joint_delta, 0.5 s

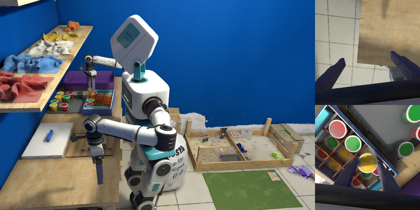R joints 108 106 -96 92 -95 101 -34, 272 -636 132, 1 -1 -100, 34 -94 1, 55. L joints 131 72 -124 117 -77 90 -139, 379 350 162, 0 0 -100, 0 -100 0, 128. Torso joints 388. Base. Camera 462 1201 956, -35 -81 -47, -93 37 5

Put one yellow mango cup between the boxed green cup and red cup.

R489508488504504482498498 B500500500
